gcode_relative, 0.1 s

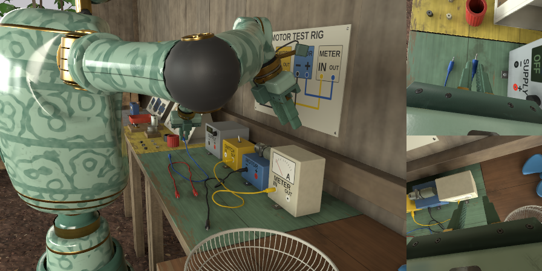R 478 -318 255, 52 0 -86, -2 -100 -1, 34. L 405 241 83, 7 53 -85, 99 -13 0, 10. Base. Camera 44 -893 406, 35 90 -26, 93 -36 0

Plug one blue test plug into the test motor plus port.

T2 G91 G1 X1.7 Y-17.8 Z1.0 A-0.4 B-0.1 C-3.7 S0.0
